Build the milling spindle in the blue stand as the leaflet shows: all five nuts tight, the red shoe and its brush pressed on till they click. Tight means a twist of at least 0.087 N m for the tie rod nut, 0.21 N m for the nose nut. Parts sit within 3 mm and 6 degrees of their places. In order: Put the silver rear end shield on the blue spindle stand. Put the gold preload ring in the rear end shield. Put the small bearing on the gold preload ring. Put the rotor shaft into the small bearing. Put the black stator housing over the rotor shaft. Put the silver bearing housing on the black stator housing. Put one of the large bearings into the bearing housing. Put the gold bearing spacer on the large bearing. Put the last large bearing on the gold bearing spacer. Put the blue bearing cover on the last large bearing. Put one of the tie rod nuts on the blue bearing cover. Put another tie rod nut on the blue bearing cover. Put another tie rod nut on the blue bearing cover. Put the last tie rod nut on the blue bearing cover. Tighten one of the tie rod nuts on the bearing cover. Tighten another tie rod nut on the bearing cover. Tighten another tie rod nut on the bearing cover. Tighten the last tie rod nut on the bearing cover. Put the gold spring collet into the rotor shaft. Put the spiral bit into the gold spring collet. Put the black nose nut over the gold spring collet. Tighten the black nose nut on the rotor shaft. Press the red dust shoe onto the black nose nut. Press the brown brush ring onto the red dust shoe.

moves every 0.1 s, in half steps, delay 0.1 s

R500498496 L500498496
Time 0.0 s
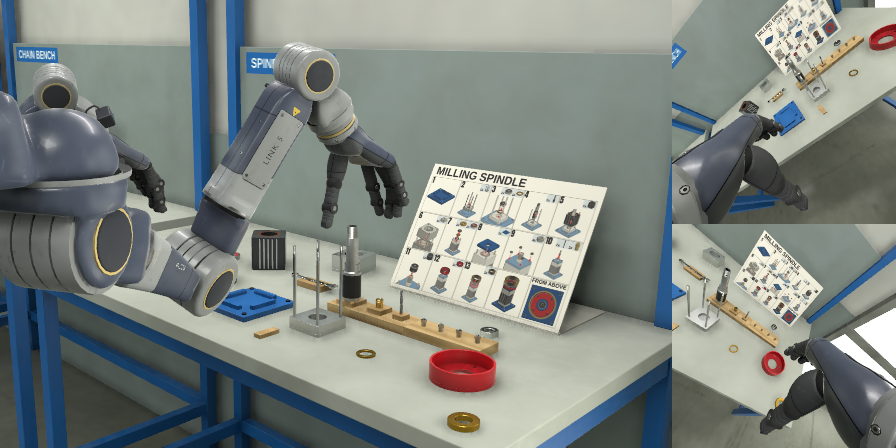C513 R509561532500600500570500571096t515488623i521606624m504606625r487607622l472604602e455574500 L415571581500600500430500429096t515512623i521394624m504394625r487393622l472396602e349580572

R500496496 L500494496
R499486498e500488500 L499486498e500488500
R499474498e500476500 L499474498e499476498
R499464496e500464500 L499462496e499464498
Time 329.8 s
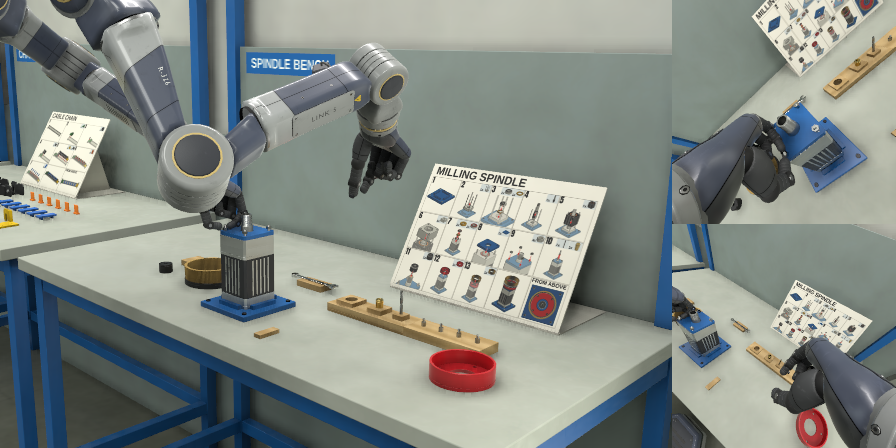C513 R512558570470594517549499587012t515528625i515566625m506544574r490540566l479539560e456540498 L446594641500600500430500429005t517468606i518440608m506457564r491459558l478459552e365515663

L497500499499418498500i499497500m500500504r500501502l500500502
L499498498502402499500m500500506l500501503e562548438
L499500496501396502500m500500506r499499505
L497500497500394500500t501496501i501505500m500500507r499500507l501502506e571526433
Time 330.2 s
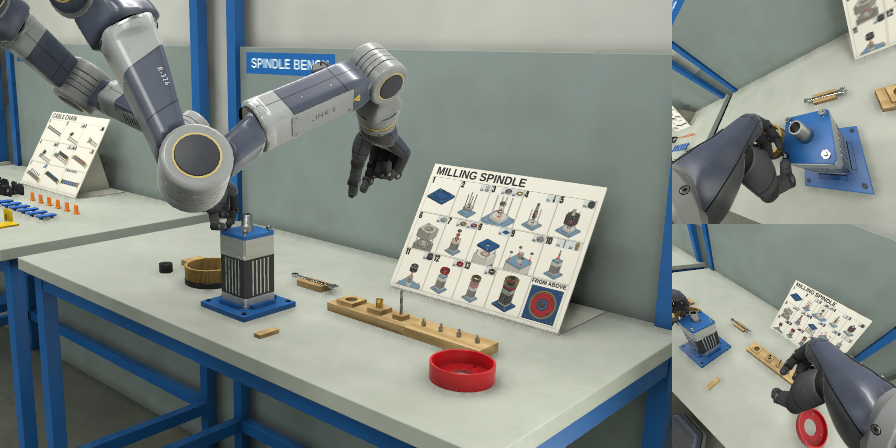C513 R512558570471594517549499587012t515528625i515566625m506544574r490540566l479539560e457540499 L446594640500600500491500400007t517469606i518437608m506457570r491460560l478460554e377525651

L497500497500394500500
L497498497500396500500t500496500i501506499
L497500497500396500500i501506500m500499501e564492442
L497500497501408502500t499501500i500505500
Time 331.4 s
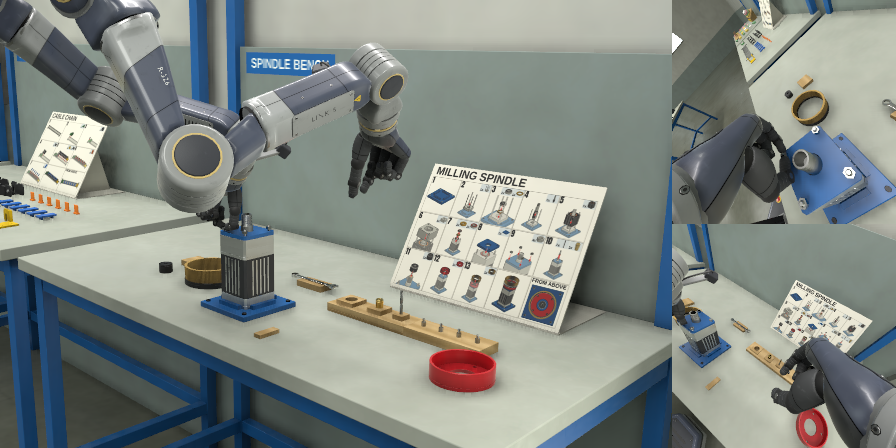C513 R512558570470594517549499587012t515528625i515566625m506544574r490540566l479539560e456540498 L446594640500600500552500415000t518465606i518443608m507456569r490460561l479460555e388527640

L497502503500604500500m500500497l500500498e439494559
L496500501500604500500
L497500503500606500500m500500497r500499498l500499498e435472565
L499500503500606500500e435458567
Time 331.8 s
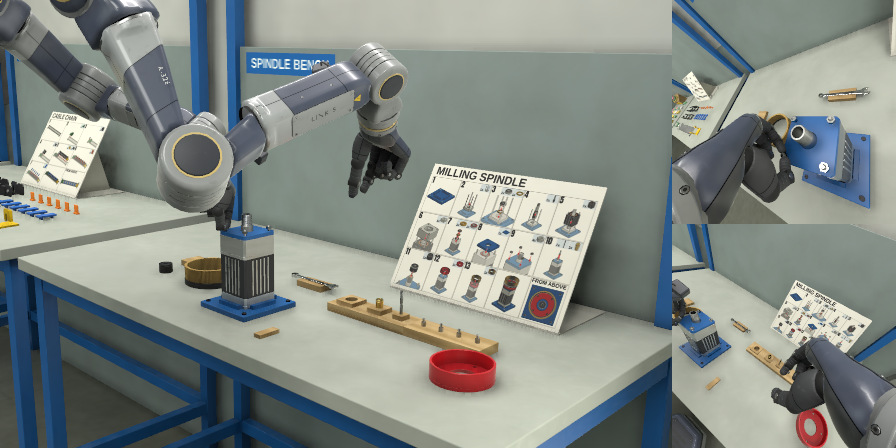C513 R512558570470594517549499587012t515528625i515566625m506544574r490540566l479539560e456540498 L446594640500600500476500403000t518465606i518443608m507456566r490460559l479460553e374524654

L498500501500604500500e438448564
L496500501500592500500t501492497i502509496
L496500501500556500500t500498499i500502499m500500501e471464530
L496500500500522500500t500501500i500499500r500500501l500500501
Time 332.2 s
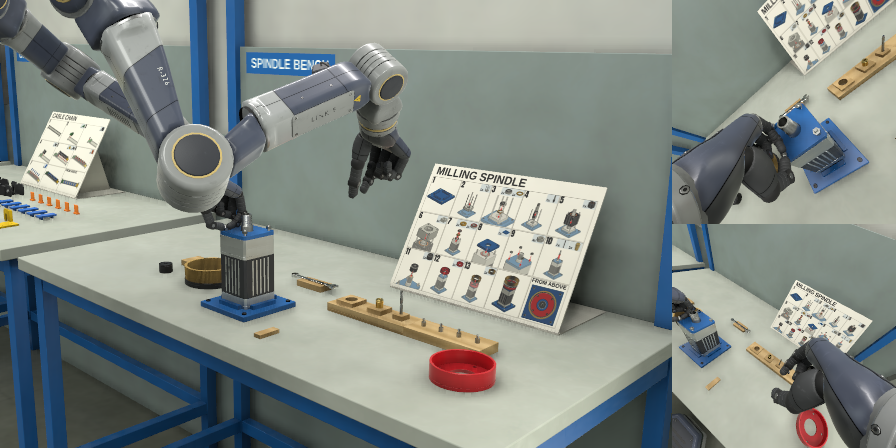C513 R512558571470594517549499587012t515528625i515566625m506544574r490540566l479539560e457540498 L446594641500600500423500436000t518465606i519443608m507456564r490459558l479459552e364514664

L496498500500500500500t499503501i499498500
L496496501499486498500t500505501i500496500
L496496501499464498500t500503500
L496498500500440500500i499496499m500500501l500501501e533534468
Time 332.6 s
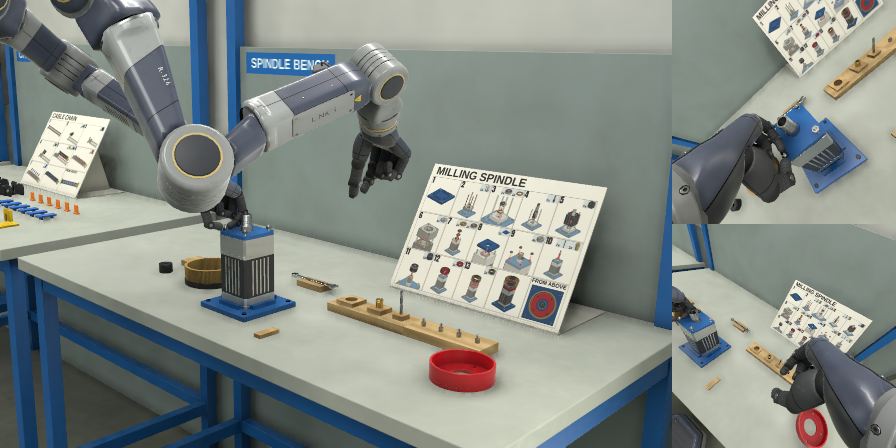C513 R512558570470594517549499587012t515528625i515566625m506544574r490540566l479539560e456540498 L446594641500600500426500432005t518468606i518440608m507456565r490459559l478459553e364515664

L497500499500416500500m500500505r500500503l501502503
L499500498500400500500i500499500m500500506r500500504e567546439
L499500496500394500500m500500506l501502503
L499498496502394499500t500496500i501505500m500500505r500500505l500500505e573524432
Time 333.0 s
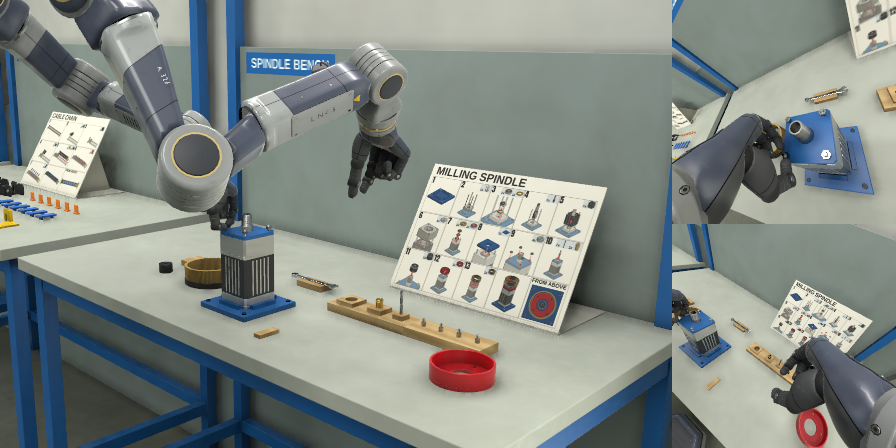C513 R512558570470594517549500587012t515528625i515566625m506544574r490540566l479539560e456540499 L446594640501600500482500402007t518468606i518437608m507456570r490460562l479461555e373524655

L497500497501392502500
L497500497500392500500i500505500
L497502497500394500500t500499500i500505500e566490441
L497502497500408500500t500503500i500505500
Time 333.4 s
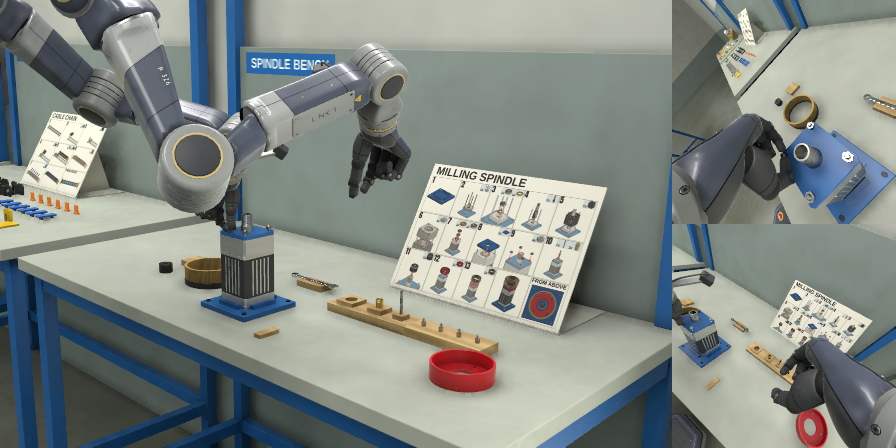C513 R512558570471594517549499587012t515528625i515566625m506544574r490540566l479539560e456540499 L446594640500600500567500426000t518465606i518443608m507456574r490460566l479461560e391527637

L497502499500448500500t500502500i500501500
Lt501497498i501504497m500500499r500500499l500500498
Li501504497m500500497r500500497
Lt500494498i501505497l501500497
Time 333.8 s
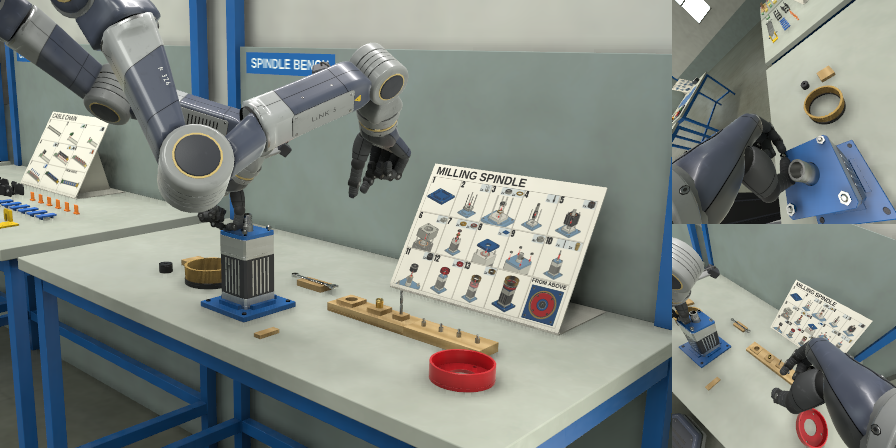C513 R512558571470594517549499587012t515528625i515566625m506544574r490540566l479539560e456540499 L446595640500600500583500444001t518466605i519444607m507456573r490460565l479461558e394526634

L497500499500514500500i501507497m500500497r500500497
L498500501500550500500t500494498m500500497r500500497l501499497
L496500501500582500500i501508496m500500497e457512540
L497502503500596500500t500494497i502509495m500500497r500499497
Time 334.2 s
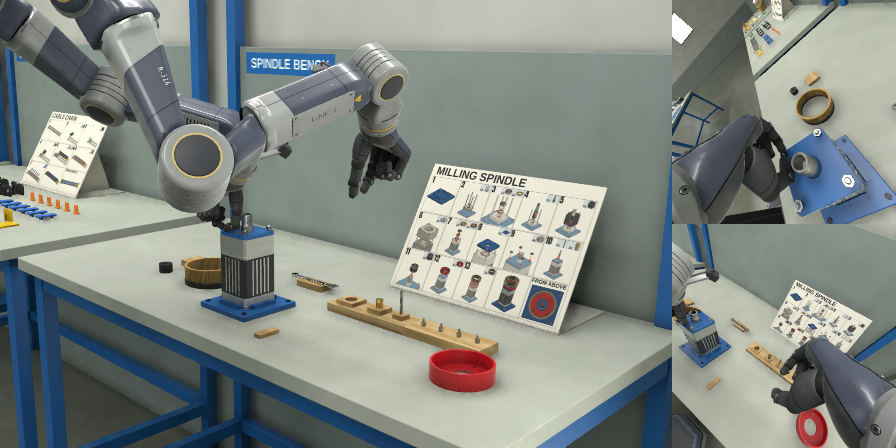C513 R512558570470594517549499587012t515528625i515566625m506544574r490540566l479539560e456540498 L446594640500600500560500420000t518464605i518444608m507456569r491460561l479460555e389527638

L497502503500598500500t500493497i502510494m500500497l500499498e444500555
L497502503500598500500
L497502503500598500500t500491496i502511493m500499498r499499498e437484560
L498502501500598500500l500499499
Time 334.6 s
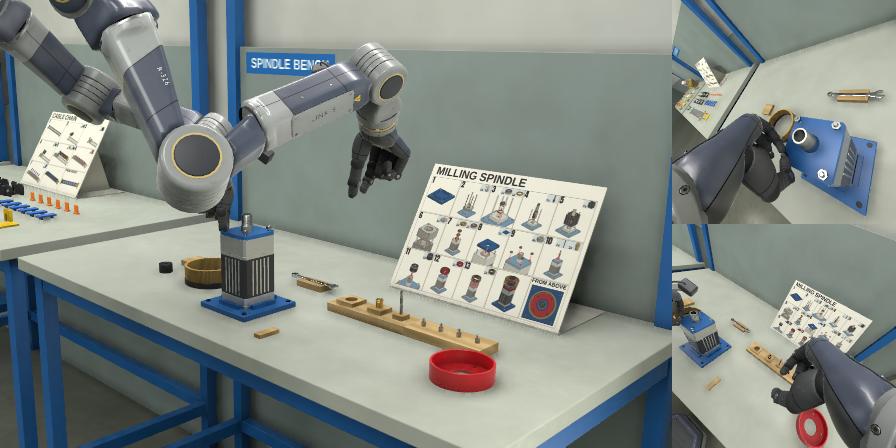C513 R512558570470594517549499587012t515528625i515566625m506544574r490540566l479539560e457540498 L446594640500600500500500400000t518465605i519444608m507456566r491459559l479460554e380527647

L498502501500598500500t501490496i503512493m500499498r499499498l500499499e438462562
L496502501500600500500
L496502501500588500500t500493497i502509495l500500499e451448551
L496502501500554500500t500498499i501502499m500500501r500500501l500501500
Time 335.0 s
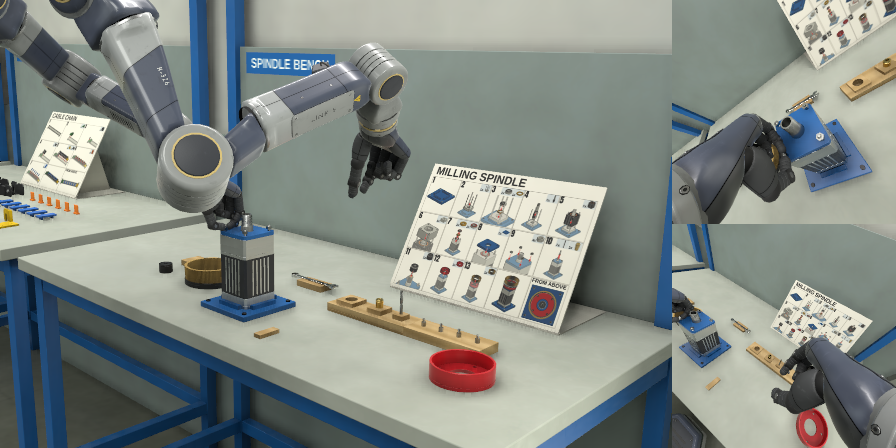C513 R512558571470594517549499587012t515528625i515566625m506544574r490540566l479539560e457540498 L446594641501600500428501431000t519465606i518444608m507455564r490458557l478458552e364517663

L496502500500522500500t499501500i500499500
L496498500500502500500t499503500i499497500
L496496500500486500500t499505502i499496500
L496496500500464500500t500503500
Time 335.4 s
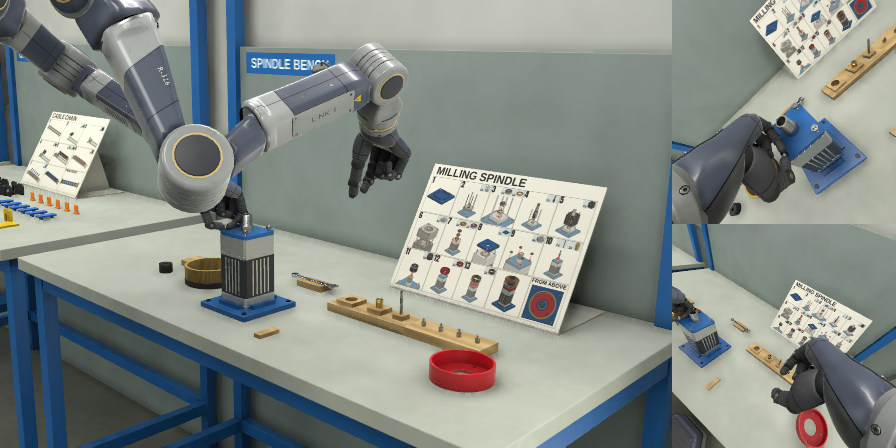C513 R512558570470594517549499587012t515528625i515566625m506544574r490540566l479539560e457540498 L446594641500600500423500436003t518466605i518442608m507455565r490458558l478459553e363515664

L496498500500442500500t500501500i500496500m500501503r500500502l501500502e533532468
L497498499500420500500m500501505r500502503
L499498498500404500500m499501507r500502504l501501505e565544439
L497500497500396500500r500502504l500501504
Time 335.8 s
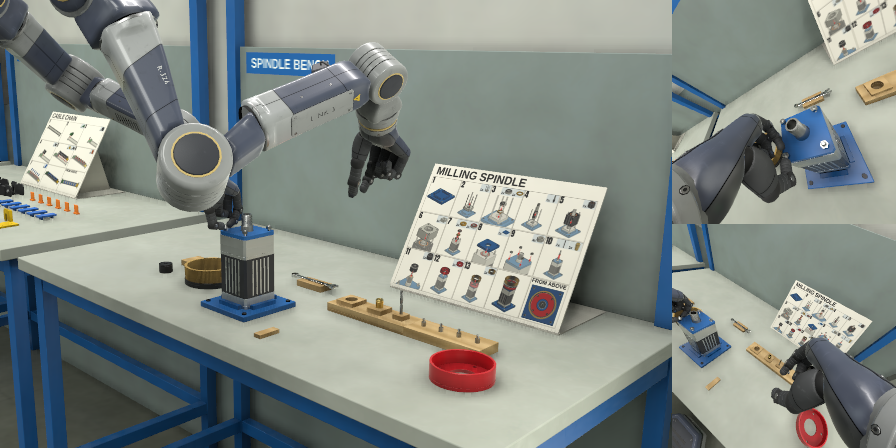C513 R512558570471594517549499587012t515528625i515566625m506544574r490540566l479539560e456540499 L446594640501600500472500404006t518468606i518437608m507456570r490459561l479460555e372524654

L497500497500394500500t499496501i500506500m500500504r500500505l500501505e574524434
L497500497501394502500i500506500
L499498498501396502500
L497500497500396500500t500499500i501506499e564490442
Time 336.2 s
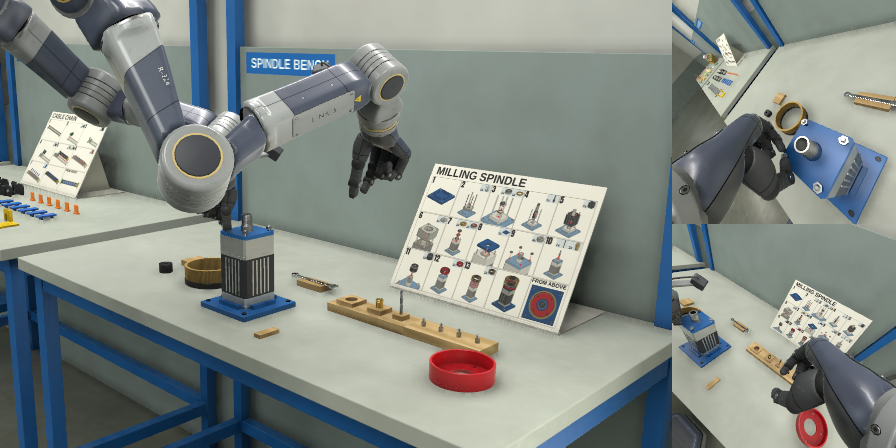C513 R512558570470594517549499587012t515528625i515566625m506544574r490540566l479539560e457540498 L446594640500600500540500408001t517465607i518442608m507456574r490460566l479461560e383528644

L497500497500408500500t501503500i501506500
L497504499500444500500t501500498i501503498r500500499l500500499
L497506499499480498500t501497498i501503497m500500498r500500498l500500498
L499504498499500498500i500503497m500500497r500500497l501500497
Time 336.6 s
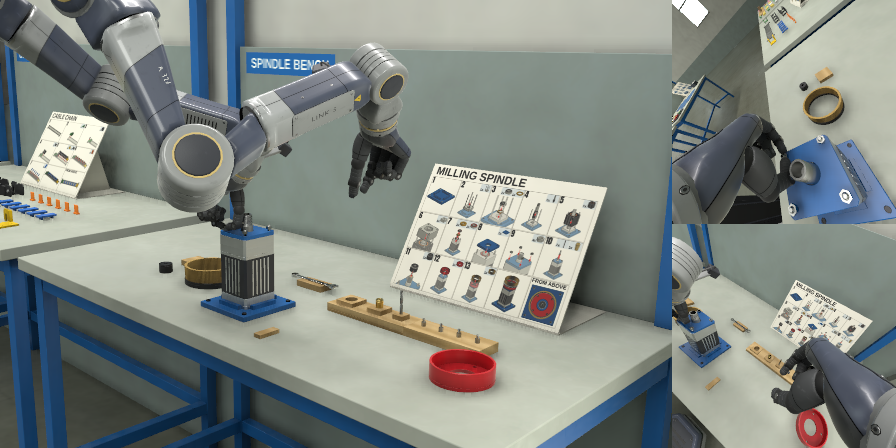C513 R512558571471594517549500587012t515528625i515566625m506544574r490540566l479539560e456540499 L446594640500600500583500444001t518466606i519444608m507456574r490460565l478461559e394526633

L497502499500514500500t501495499i501505498m500500497r500500497
L497502499500538500500t501495498i501507497m500500497r500500497l501500497
L498502501500562500500m500500497r500500497
L496502501499584498500t500494497i501508496m500500497l500499498e455510545
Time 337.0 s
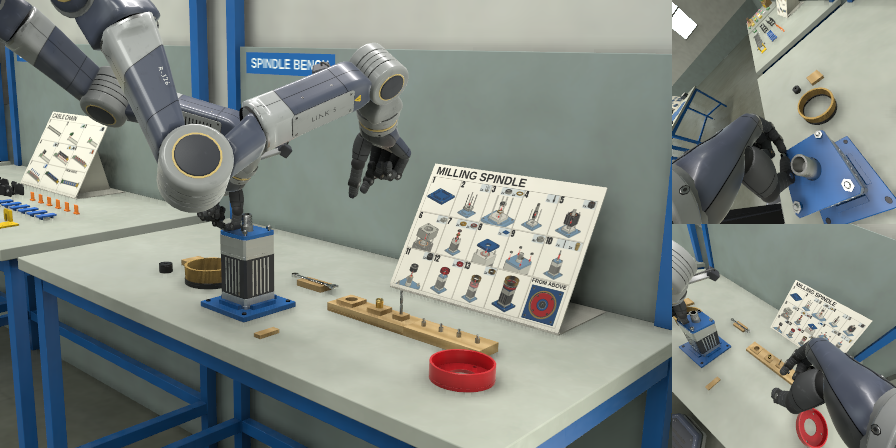C513 R512558570470594517549499587012t515528625i515566625m506544574r490540566l479539560e456540499 L446594640500600500566500425000t518465606i519444608m507456569r490460562l479461556e390528636

L496502501499600498500
L496502501500608500500t501492497i502509496m500500498r500499498l500499499e435498561
L496502501500608500500
L496502501502608499500t502491495i502509495m500499498r500499498l500499498e431474566
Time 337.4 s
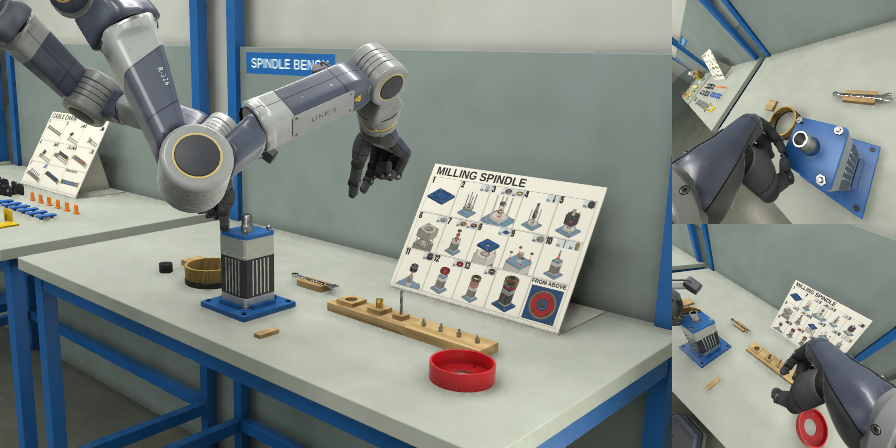C513 R512558570470594517549499587012t515528625i515566625m506544574r490540566l479539560e457540498 L446594640500600500497500400000t517465606i520445608m507456567r490459560l479460554e377528649

L496502500502608499500
L496502500501608502500t502489494i500510494m500499498r500499498e435450565
L496502500501596502500t501493497i499507496m500500499r500499499
L494502500500560500500t500499499i499502499m500501500r500500501
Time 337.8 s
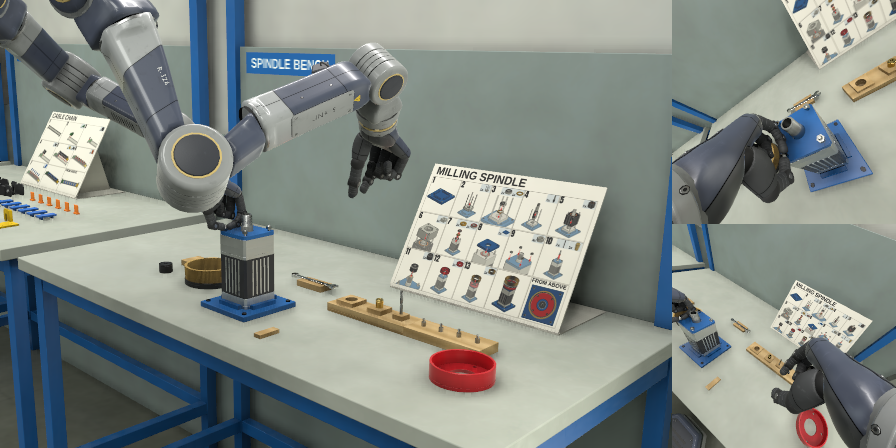C513 R512558570470594517549499587012t515528625i515566625m506544574r490540566l479539560e457540498 L446594641500600500435500424000t517465606i521445608m507455565r490458558l478459553e366521660

L494502500500524500500t500501500i500499500m500501501l500500501
L494498500500504500500t500503501i501498500
L493496498500490500500t499505501i500496500m500500501e506502498
L495496498500468500500i500496500e518516485
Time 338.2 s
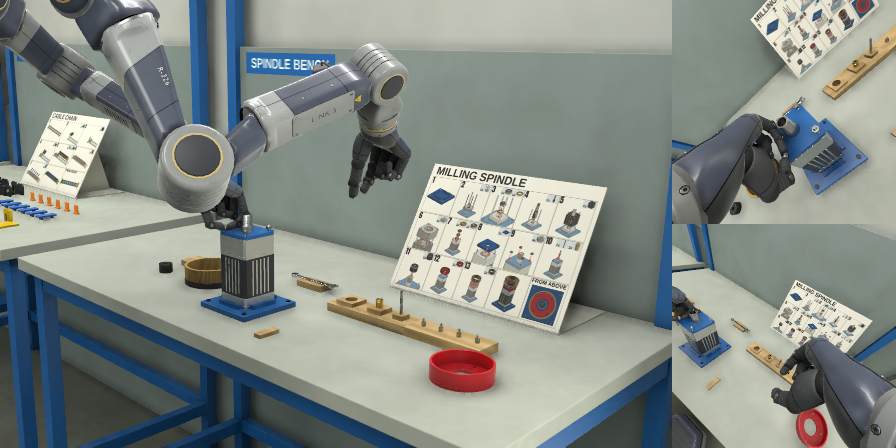C513 R512558570470594517549499587012t515528625i515566625m506544574r490540566l479539560e457540498 L446594641500600500424500436002t517467606i521444608m507456566r490458559l478459554e362516664

L497498497500444500500t500501500i499495500m500500503r500500502l500501502
L497500497500418500500i499496500m500500505r500501504l501502503e549546449
L496500495500400500500i498497500m500500506r500501505l500500503
L496500495500394500500i498499500m499500505r500502503l500500502e573536432
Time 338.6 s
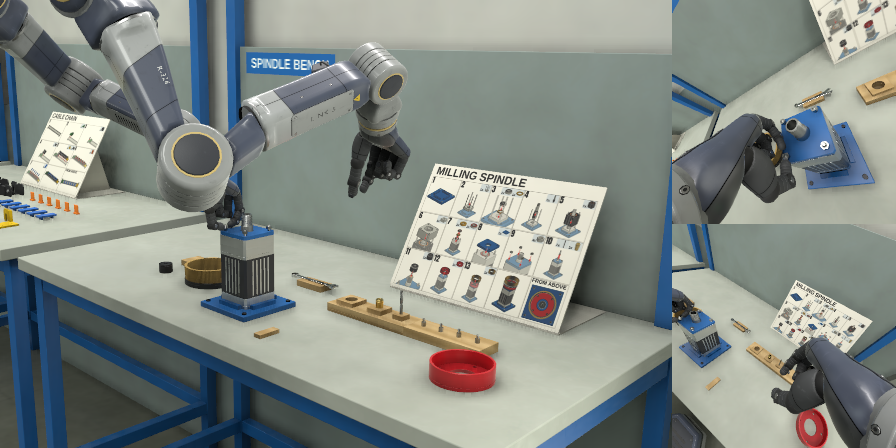C513 R512558570471594517549499587012t515528625i515566625m506544574r490540566l479539560e456540499 L446594641501600500473500404007t517469606i519438608m507456571r490459563l478460556e372526653

L496500495500394500500r500500502l500500502
L497500497501394502500r500500502e574508434
L497502497501394502500m500500501
L499502498502394499500l500500501
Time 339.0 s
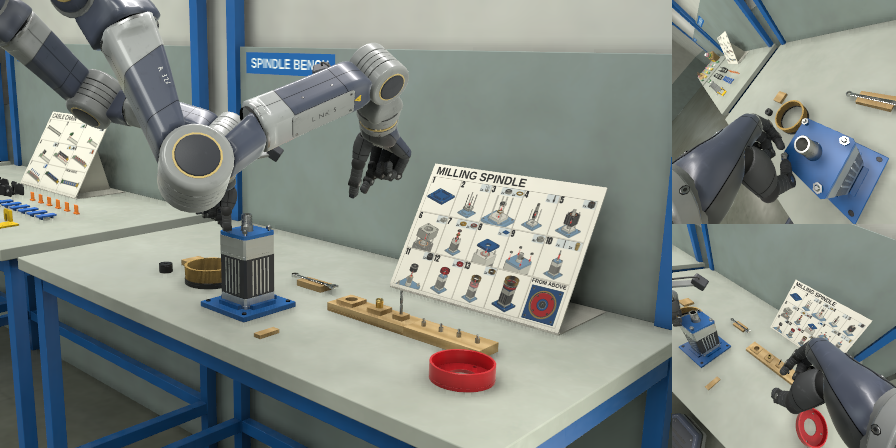C513 R512558570470594517549499587012t515528625i515566625m506544574r490540566l479539560e456540499 L446594640500600500551500414007t517469606i518437608m506456573r490460566l478460558e387528639

L497504497500408500500
L497502497500448500500
L496500500500484500500t501500500l501501501
hold
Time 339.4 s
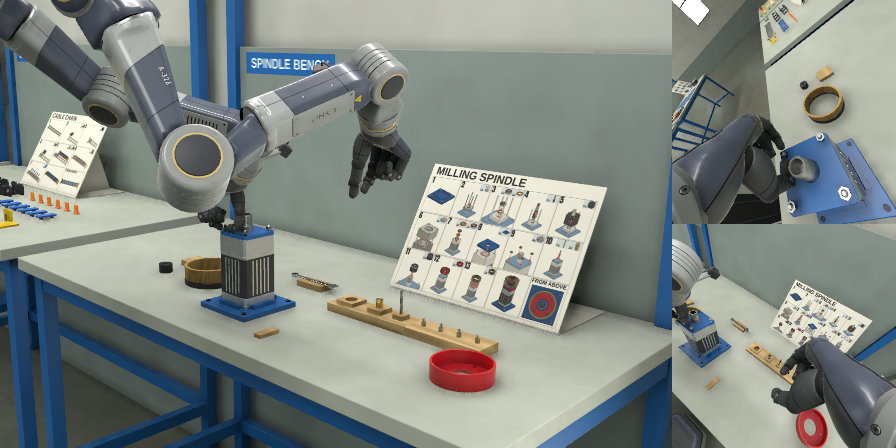C513 R512558570470594517549499587012t515528625i515566625m506544574r490540566l479539560e456540499 L446595639500600500583501444006t517468606i518437608m506456574r490460566l478460559e394527632

L497500503
hold
hold
L498494501500532500500t500502501i499499500e486502520
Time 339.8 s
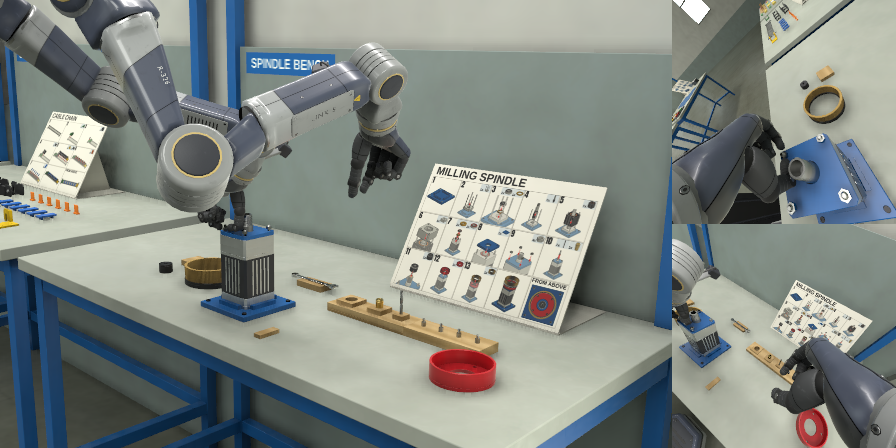C513 R512558570470594517549499587012t515528625i515566625m506544574r490540566l479539560e456540499 L446595639500600500583500444007t517468606i518437608m506456574r490460566l479461560e394527632

L498490501500562500500
L494492500500574500500i500499500
L494498500499574498500e457504540
L494502502500574500500t500499500
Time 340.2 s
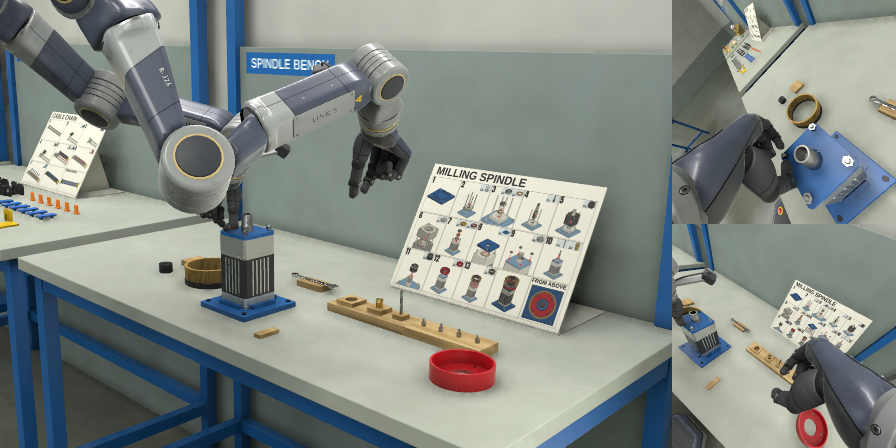C513 R512558571470594517549499587012t515528625i515566625m506544574r490540566l479539560e457540498 L446594640500600500544500410009t518470607i518436608m506456574r490460566l479461560e386529641

L496504501500570500500
L497506499500544500500
L497506499t500496500i500505500
L498504501t500495500
